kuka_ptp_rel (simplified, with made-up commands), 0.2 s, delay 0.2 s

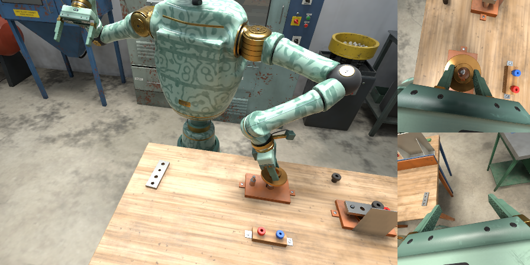R joints 0 65 59 143 -129 124 -26, 321 -373 408, 71 19 -68, 33 -94 8, 110. L joints 86 78 -111 126 -159 115 118, 298 448 105, -11 46 -88, 98 22 -1, 43. Torso joints 407. Base. Camera 912 454 750, -68 -34 -65, -46 89 2

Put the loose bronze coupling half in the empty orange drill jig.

R: PTP_REL {A1 -0.04, A2 -0.06, A3 0.12, A4 0.01, A5 0.00, A6 0.08, A7 -0.09}
L: PTP_REL {A1 -3.32, A2 -1.81, A3 -0.12, A4 -2.53, A5 0.20, A6 -3.64, A7 3.08}
L: GRIP(33.2)
